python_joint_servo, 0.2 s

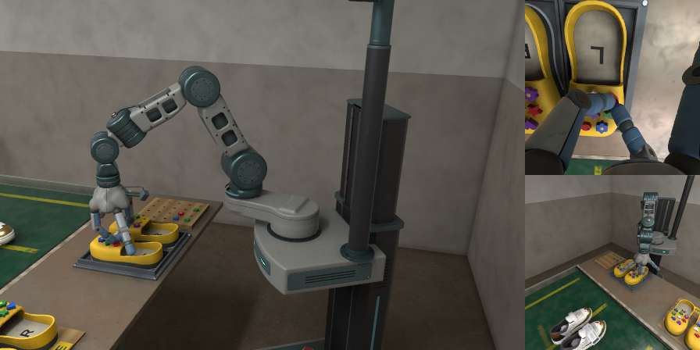R joints 40 -46 20 107 0 53 -15, 556 -73 78, 0 0 -100, 93 36 0, 0, tips 0 -9 158, 124 0 138, 0 10 157, -124 0 138. Torso joints 537. Base. Camera 451 1114 722, -24 -90 -37, -97 25 2
arm.servo_j([0.706, -0.798, 0.343, 1.872, -0.001, 0.932, -0.271])
arm.gripper.move(0.000)
arm.move_thumb(0.000, -0.009, 0.158)
arm.move_index(0.124, 0.000, 0.138)
arm.move_middle(0.000, 0.010, 0.157)
arm.move_ring(-0.124, 0.000, 0.138)
torso.move(0.537)
base.move(0.000, 0.000, 0.000)

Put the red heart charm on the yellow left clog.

arm.move_thumb(0.000, -0.004, 0.156)
arm.move_index(0.123, 0.000, 0.139)
arm.move_middle(0.000, 0.003, 0.155)
arm.move_ring(-0.123, 0.000, 0.139)
